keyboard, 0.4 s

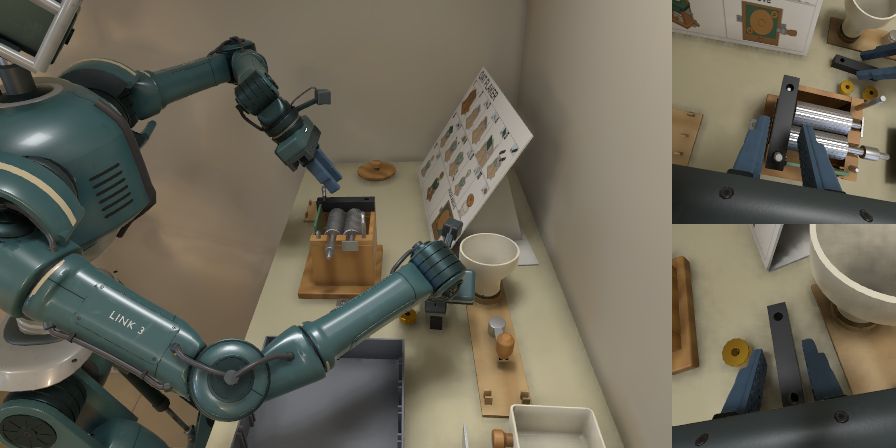R 127 586 702, 12 76 64, 98 1 -20, 36. L -39 441 876, 56 82 -5, -11 1 -99, 29. Base. Camera 618, -4 52 85, 100 8 0

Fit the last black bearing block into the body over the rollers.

R> d1 f11 w4
